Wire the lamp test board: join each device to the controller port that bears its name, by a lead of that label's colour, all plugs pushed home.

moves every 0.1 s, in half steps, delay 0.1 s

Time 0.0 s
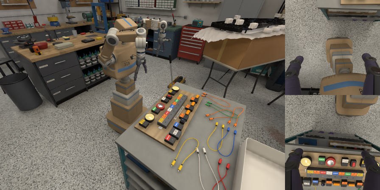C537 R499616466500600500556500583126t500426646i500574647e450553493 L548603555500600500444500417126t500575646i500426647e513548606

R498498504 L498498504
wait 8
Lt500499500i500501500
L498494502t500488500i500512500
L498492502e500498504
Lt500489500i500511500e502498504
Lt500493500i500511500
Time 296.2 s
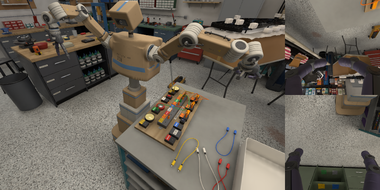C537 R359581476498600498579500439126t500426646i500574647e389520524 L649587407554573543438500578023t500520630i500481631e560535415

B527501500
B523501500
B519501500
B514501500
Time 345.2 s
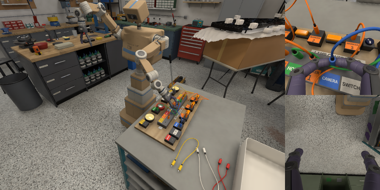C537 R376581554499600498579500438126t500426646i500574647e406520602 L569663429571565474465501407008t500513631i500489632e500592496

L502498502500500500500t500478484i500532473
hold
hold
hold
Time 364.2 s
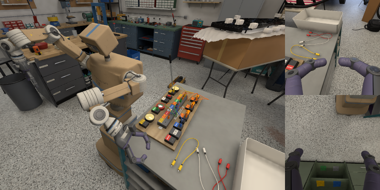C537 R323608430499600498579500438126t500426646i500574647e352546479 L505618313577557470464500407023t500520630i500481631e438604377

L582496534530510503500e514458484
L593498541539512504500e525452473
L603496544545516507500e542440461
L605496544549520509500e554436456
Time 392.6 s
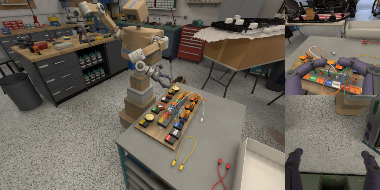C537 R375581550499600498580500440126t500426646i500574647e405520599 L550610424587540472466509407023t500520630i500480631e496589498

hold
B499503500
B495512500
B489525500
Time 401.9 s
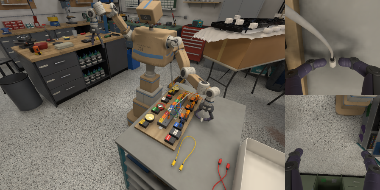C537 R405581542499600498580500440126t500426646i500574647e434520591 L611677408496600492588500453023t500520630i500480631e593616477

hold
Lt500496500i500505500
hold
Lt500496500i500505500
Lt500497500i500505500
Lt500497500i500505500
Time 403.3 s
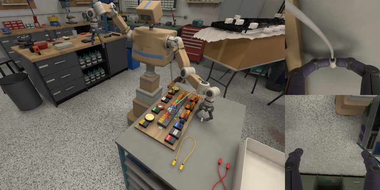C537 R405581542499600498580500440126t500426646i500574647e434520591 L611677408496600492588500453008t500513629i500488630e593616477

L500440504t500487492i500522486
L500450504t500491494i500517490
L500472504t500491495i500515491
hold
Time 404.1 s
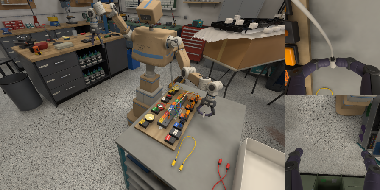C537 R405581542499600498580500440126t500426646i500574647e434520591 L611666408496600492588500453008t500513630i500489630e594615477

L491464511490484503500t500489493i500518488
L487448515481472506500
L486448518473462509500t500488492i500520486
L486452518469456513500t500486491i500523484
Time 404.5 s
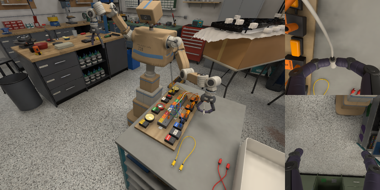C537 R405581542499600498580500440126t500426646i500574647e434520591 L610659410495598482594498466008t500513630i500489630e593620480

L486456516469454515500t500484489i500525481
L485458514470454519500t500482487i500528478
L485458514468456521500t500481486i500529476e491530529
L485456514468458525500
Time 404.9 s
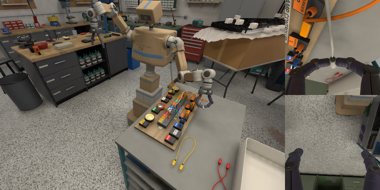C537 R405581542499600498580500440126t500426646i500574647e434520591 L606649412494589455600508502008t500513630i500489630e591631490

L481450512469458527500
L479454510475458529500
L481462508483456532500t500482487i500528478
L485472508494456535500t500483488i500526480
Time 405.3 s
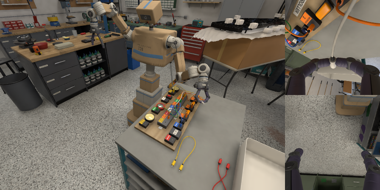C537 R405581542499600498580500440126t500426646i500574647e434520591 L603641413494579439593527525008t500513630i500489630e589635494

L488476505496456539500t500487491i500522485
L488480505496456539500t500485490i500524483
L486480503496456541500t500483488i500526480
L486482503496458541500t500481487i500528477
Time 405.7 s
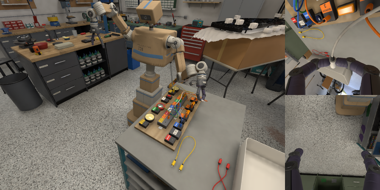C537 R405581542499600498580500440126t500426646i500574647e434520591 L600637413493575434570551550008t500513630i500489630e591635495

L486482503496458541500t500481486i500529476e508498499
L484484504496458541500e510500501
L484486504494458541500
L480486504494458543500e488506505
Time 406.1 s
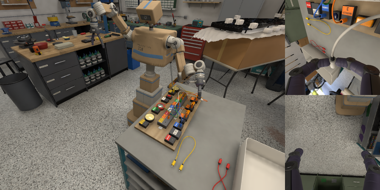C537 R405581542499600498580500440126t500426646i500574647e435520591 L597633413493570429529570566008t500513630i500489630e593635496

L477488506496460543500e485506508
L473488507497460545500t500483488i500527479e491506507
L465488508495460545500e489510511
L459490508495462547500t500486491i500523484e491510511
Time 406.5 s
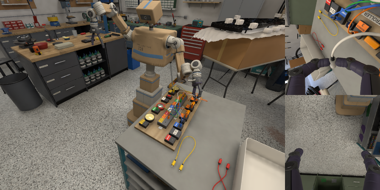C537 R405581542499600498580500440126t500426646i500574647e434520591 L592632414493566425492574567008t500513630i500489630e592636497

L459492508495462547500t500484489i500525481e493510511
L461494510497462547500i500526480e487512515
L463494510497464547500t500482488i500527479
L465494510495464547500t500481486i500529476
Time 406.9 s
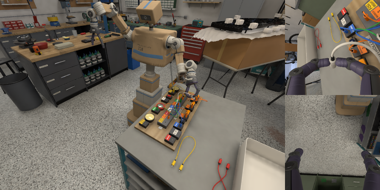C537 R405581542499600498580500440126t500426646i500574647e434520591 L583631415493561421447565555008t500513630i500489630e591639501

L467496509495466549500e484510516
L465498510495466551500e484510516
L465500510495466549500t500480485i500530475e491508513
L465500510497466549500e494510517
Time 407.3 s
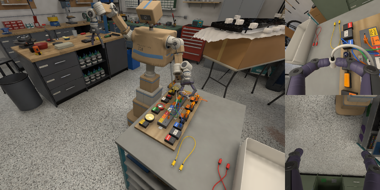C537 R405581542499600498580500440126t500426646i500574647e434520591 L577631416493557418420545538008t500513630i500489630e589641503

L465498510497468549500
L463500512495470549500
L461498512495472549500e519498506
L465498510496478539500e540490500
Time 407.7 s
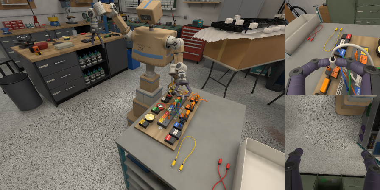C537 R405581542499600498580500440126t500426646i500574647e434520591 L569632417493552415403515517008t500513630i500489630e589642506

L481498508498488520500t500481487i500528478e534490495
Le506496497
Lt500485490i500524483
Lt500488493i500520488
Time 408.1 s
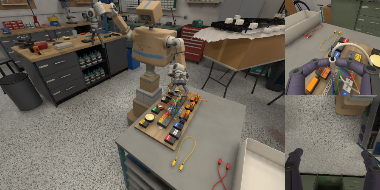C537 R405581542499600498580500440126t500426646i500574647e435520591 L566632418493550414400502509008t500513630i500488631e595641506

Lt500489493i500518489
L500496502
B498498500
B493490500
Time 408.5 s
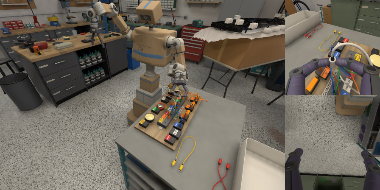C537 R405581542499600498580500440126t500426646i500574647e434520591 L566632418493550414400502509008t500513630i500489631e595641506

Lt500488493i500519488 B484478500
Li500520487 B476467500
Lt500487492 B471460500
Li500521487 B468457500
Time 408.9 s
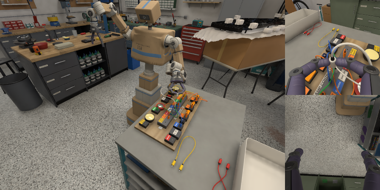C537 R401581554499600498580500440126t500426646i500574647e431520601 L562632429493550414400502509008t500513630i500489631e593641515

Li500521486 B469457500
B473462500
B479470500
B487483500
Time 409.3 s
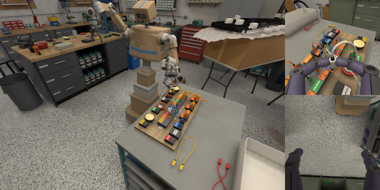C537 R395581574499600498580500440126t500426646i500574647e425520620 L556632450493550414400502509008t500513630i500489631e585641535

hold
hold
hold
hold
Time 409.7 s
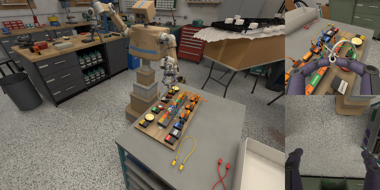C537 R394581576499600499580500440126t500426646i500574647e424520625 L555632452493550414400502509008t500513630i500489631e583642541

hold
hold
hold
hold
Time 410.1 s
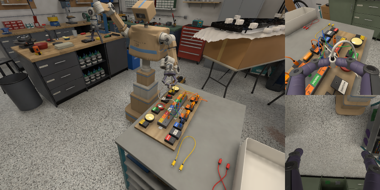C537 R394581577499600498580500440126t500426646i500574647e424520626 L555632453493550414400502509008t500513630i500489631e584641540

hold
hold
L496512504e412534545
L497530506e335548593
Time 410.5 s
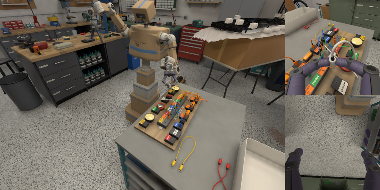C537 R394581577498600498580500440126t500426646i500574647e424520626 L555633452493550414400502509008t500513630i500489631e579644543

L495552511500500500500t500485490i500524483e307530616
L495562513t500483488i500526480e358506601
L493572513498502500500t500481486i500529477e430502582
L497576508t500480485i500531475e504510560
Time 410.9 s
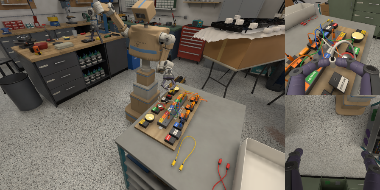C537 R394581577499600498580500440126t500426646i500574647e424520626 L554643454493550414400502510008t500513630i500489631e552647560

L499572506498502502500e535512543
L500556504
L500534504i500531474
L500516504
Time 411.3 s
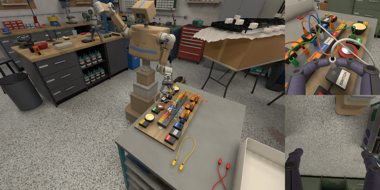C537 R394581577499600498580500440126t500426646i500574647e424520626 L553657455491550414401501511008t500513630i500489631e555649569

L500504502
hold
hold
hold
hold
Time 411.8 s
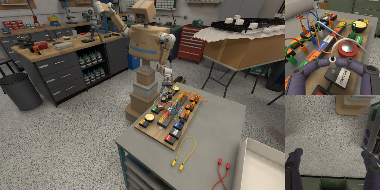C537 R394581577499600498580500440126t500426646i500574647e424520626 L553658455491550414401501511008t500513630i500489631e555649570

L502496500
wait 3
L502500502
L502504504
L503508506500502498500
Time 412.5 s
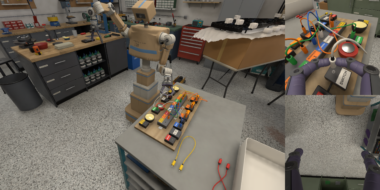C537 R394581577499600498580500440126t500426646i500574647e424520626 L553658454491549414401501511008t500513630i500489631e555649570

L501508506
L503508506
L503510506498500500500
L502510504
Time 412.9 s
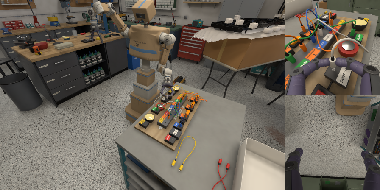C537 R394581577499600498580500440126t500426646i500574647e424520626 L554660455491550414401502512008t500513630i500489631e556649571

L500508502
L500504500
L500502502
L502502502
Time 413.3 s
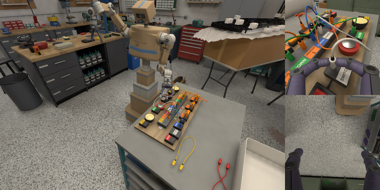C537 R394581577499600498580500440126t500426646i500574647e424520626 L554662455491549413401502511008t500513630i500489631e556649572

L502504502
L502506502
L502506502
L502508502
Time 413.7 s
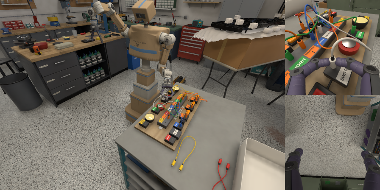C537 R394581577499600498580500440126t500426646i500574647e424520626 L554663455491549413401502512008t500513630i500489631e556649573

L502508500
L502510500
L502498502
hold
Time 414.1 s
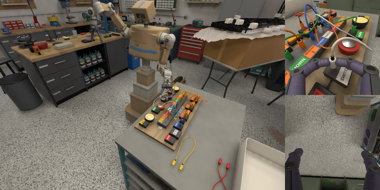C537 R394581577499600498580500440126t500426646i500574647e424520625 L554664455491548413401502511008t500513630i500489631e556649573

hold
hold
hold
hold
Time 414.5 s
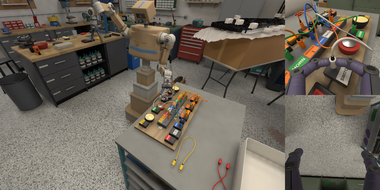C537 R394581577499600498580500440126t500426646i500574647e424520626 L554664455491549413401502512008t500513630i500489631e556649573

Lt500482487i500527479
L502500502t500485490i500523484
L502504502t500489493i500518489
L502508502t500490494i500516490
L500510502t500488492i500519487
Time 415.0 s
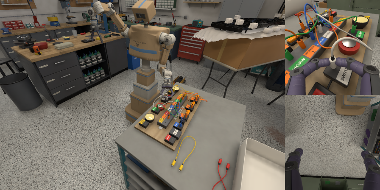C537 R394581577499600498580500440126t500426646i500574647e424520626 L554664455491548413401502511008t500513630i500489631e556649573

L502514502t500486491i500522485
L502518502t500484489i500525482
L502520502t500482487i500527479
L502522502t500480486i500529476
